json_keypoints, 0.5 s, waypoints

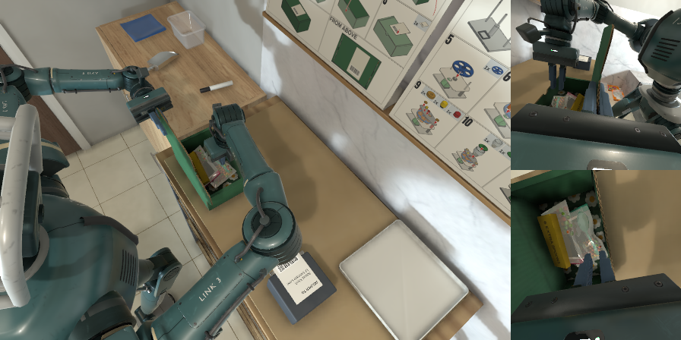R 466 115 90, 2 18 -98, 100 -9 0, 14. L 364 240 178, -9 -99 -8, -100 9 -4, 2. Base. Camera 215 -308 815, 35 40 -85, 78 -63 2
{"right": {"points": [463.7, 94.4, 208.5, 448.7, 117.0, 90.4, 482.5, 113.9, 90.4]}, "left": {"points": [374.2, 359.2, 187.4, 352.8, 241.0, 177.5, 375.2, 239.0, 178.4]}, "base": [0.0, 0.0, 0.000]}

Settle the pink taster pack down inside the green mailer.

{"right": {"points": [468.7, 93.8, 162.1, 460.5, 115.9, 44.0, 480.9, 114.0, 44.0]}, "left": {"points": [373.8, 359.5, 187.4, 353.9, 241.1, 177.6, 373.9, 239.4, 178.4]}, "base": [0.0, -0.1, 0.000]}
